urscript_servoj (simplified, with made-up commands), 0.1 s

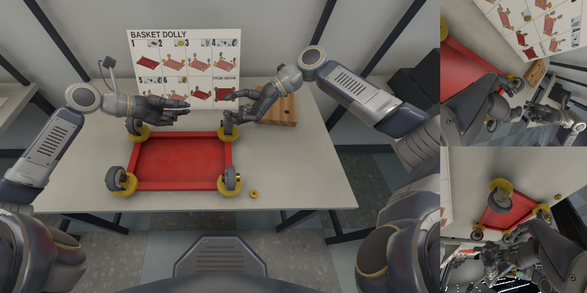R joints 40 78 -85 75 133 -77 131, 494 -27 210, -1 100 0, -42 0 -91, 29, tips 15 25 124, 24 69 125, 6 69 126, -10 40 66, -21 39 60. L joints 65 59 -76 99 101 -64 96, 491 102 212, 0 -100 0, -49 0 87, 30, tips 15 -24 124, 24 -69 125, 6 -69 125, -10 -40 66, -22 -39 59. Torso joints 551. Base. Head 0 57. Camera 103 -4 598, 54 0 -84, 0 -100 0
right: servoj([0.7053, 1.3598, -1.4793, 1.3176, 2.3133, -1.3516, 2.2861])
right: rq_move(178)
right: set_thumb([0.015, 0.025, 0.124])
right: set_index([0.024, 0.069, 0.125])
right: set_middle([0.006, 0.069, 0.126])
right: set_ring([-0.010, 0.040, 0.066])
right: set_little([-0.021, 0.039, 0.060])
left: servoj([1.1431, 1.0226, -1.3317, 1.7268, 1.7656, -1.1150, 1.6809])
left: rq_move(177)
left: set_thumb([0.015, -0.024, 0.124])
left: set_index([0.024, -0.069, 0.125])
left: set_middle([0.006, -0.069, 0.125])
left: set_ring([-0.010, -0.040, 0.066])
left: set_little([-0.022, -0.039, 0.059])
set_torso([0.551])
set_base([0.000, 0.000, 0.0000])
set_head([0.0013, 0.9977])

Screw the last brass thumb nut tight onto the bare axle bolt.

right: servoj([0.6970, 1.3618, -1.4801, 1.3159, 2.3119, -1.3470, 2.2914])
right: rq_move(177)
right: set_thumb([0.014, 0.025, 0.124])
right: set_index([0.024, 0.070, 0.126])
right: set_little([-0.022, 0.039, 0.060])
left: servoj([1.1479, 1.0200, -1.3296, 1.7200, 1.7724, -1.1208, 1.6697])
left: set_thumb([0.016, -0.025, 0.124])
left: set_index([0.024, -0.070, 0.125])
left: set_little([-0.021, -0.039, 0.059])
set_base([-0.002, -0.015, -0.0014])
